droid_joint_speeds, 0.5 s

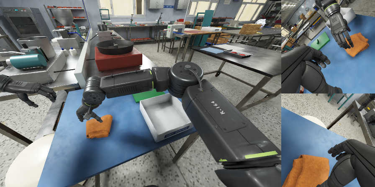R joints 101 2 -97 92 89 -54 20, 428 176 880, 0 -10 -99, 30 95 -10, 81, tips 13 -9 103, 18 88 105, 4 88 105, -11 87 103, -25 84 88. L joints 116 72 -108 81 138 -80 -69, 493 360 962, 3 -14 -99, -23 96 -14, 55, tips 13 -5 105, 18 -73 105, 3 -73 105, -11 -73 102, -23 -75 92. Torso joints 579. Base. Camera 138 -12 1259, 76 -12 -64, -16 -99 0

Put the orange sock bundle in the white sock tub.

[0.17, -0.12, -0.18, 0.27, -0.63, -0.48, 1.90, 0.00, 0.000, 0.000, 0.000, 0.000, 0.000, 0.000, 0.000, 0.000, 0.000, 0.000, 0.002, -0.001, 0.000, 0.000, 0.000, 0.00, 0.00, 0.00, -0.01, 0.00, -0.01, 0.00, 0.31, 0.000, 0.000, 0.000, 0.000, 0.000, 0.000, 0.000, 0.000, 0.000, 0.000, 0.000, 0.000, 0.000, 0.000, 0.000, -0.003, 0.000, 0.000, 0.000]
